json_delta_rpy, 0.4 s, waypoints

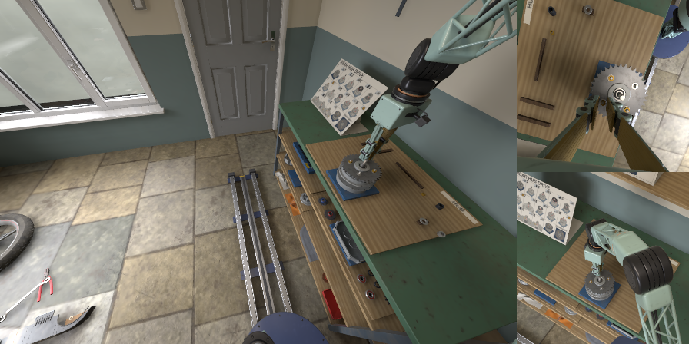R 679 414 152, 0 0 -100, -97 25 0, 20. Camera 25 272 647, 38 52 -77, 81 -59 0

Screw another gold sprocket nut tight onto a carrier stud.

{"arm": {"position": {"x": 0.5, "y": 0.8, "z": 0.2}, "rotation": {"roll": -0.4, "pitch": 1.7, "yaw": 12.2}}}
